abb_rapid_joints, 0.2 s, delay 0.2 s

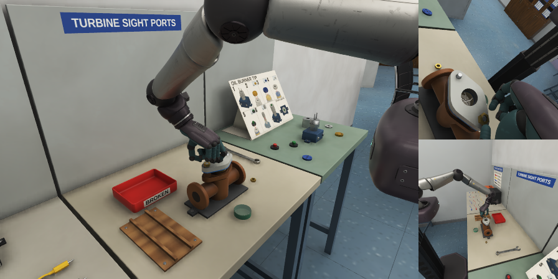R joints -34 81 -48 63 35 88 145, 543 44 143, 0 -1 -100, -90 -43 0, 14, tips 17 26 107, 17 68 108, 7 43 74, -10 40 66, -22 39 60. Torso joints 923. Base. Camera 121 543 505, 58 -71 -40, -78 -63 -1
MoveAbsJ [-33.8,81.3,-48.3,62.5,35.3,88.0,144.9], vmax, fine, tool0;
g_MoveTo 14.2;
Set_thumb [17.1,26.3,106.8];
Set_index [17.2,67.5,107.8];
Set_middle [6.7,43.4,74.2];
Set_ring [-10.1,40.4,66.1];
Set_little [-21.6,38.7,59.9];
Set_torso [922.6];
Set_base [0.0,0.0,0.0];

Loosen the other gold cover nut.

MoveAbsJ [-33.3,82.4,-47.7,61.8,35.7,87.3,145.1], vmax, fine, tool0;
g_MoveTo 14.4;
Set_thumb [17.0,26.5,106.8];
Set_index [17.0,67.4,107.8];
Set_middle [6.7,43.4,74.3];
Set_ring [-10.1,40.5,66.1];
Set_little [-21.3,38.6,60.0];
Set_base [0.1,0.1,0.0];
